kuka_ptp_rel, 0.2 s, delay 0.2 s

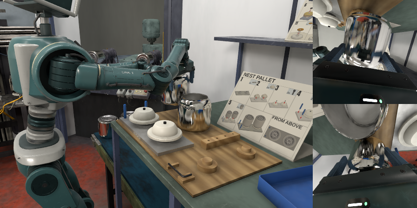R joints 78 4 -54 57 -119 91 132, 621 4 207, 22 27 -94, -97 1 -23, 110. L joints 60 39 -53 67 -52 62 102, 609 143 196, 23 -92 -31, 97 21 9, 110. Torso joints 458. Base. Camera -56 -995 497, 45 84 -31, 88 -47 0

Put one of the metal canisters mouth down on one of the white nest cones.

R: PTP_REL {A1 -5.88, A2 6.52, A3 3.17, A4 14.37, A5 -1.05, A6 -7.68, A7 -1.91}
L: PTP_REL {A1 -5.18, A2 2.56, A3 4.66, A4 8.63, A5 0.35, A6 -6.57, A7 -8.30}
